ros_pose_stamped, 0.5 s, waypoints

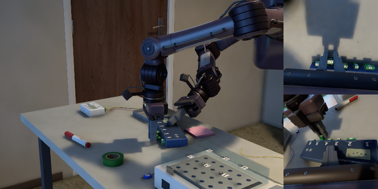R 420 334 45, 57 68 -46, 61 -73 -31, 0. L 470 427 24, 1 0 -100, 35 -94 0, 14. Camera 287 1534 474, 19 -95 -27, -98 -19 0
right_pose: {position: {x: 0.4198, y: 0.3338, z: 0.0452}, orientation: {x: -0.826, y: -0.215, z: -0.425, w: 0.301}}
right_gripper: {position: 0.0000}
left_pose: {position: {x: 0.4703, y: 0.4271, z: 0.0243}, orientation: {x: 0.984, y: 0.179, z: 0.007, w: 0.001}}
left_gripper: {position: 0.0138}

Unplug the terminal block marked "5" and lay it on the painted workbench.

right_pose: {position: {x: 0.4205, y: 0.3325, z: 0.0240}, orientation: {x: -0.837, y: -0.222, z: -0.409, w: 0.288}}
right_gripper: {position: 0.0001}
left_pose: {position: {x: 0.4919, y: 0.4363, z: 0.0164}, orientation: {x: 0.984, y: 0.179, z: 0.002, w: 0.001}}
left_gripper: {position: 0.0000}
